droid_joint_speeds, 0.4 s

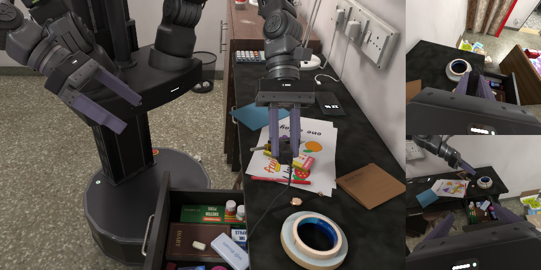R joints 20 -23 -9 143 45 42 66, 409 -234 345, 60 50 -62, 70 -71 11, 110. L joints -7 36 9 97 9 13 134, 665 -38 287, 52 -52 -68, -70 -71 0, 26. Torso joints 473. Camera 891 -465 676, -59 53 -61, 67 74 0

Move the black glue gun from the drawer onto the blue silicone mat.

[0.00, 0.00, 0.00, 0.00, 0.00, 0.00, 0.00, 0.00, -0.05, -0.56, -0.31, 0.50, -0.02, 0.16, 0.15, 1.00, 0.000]
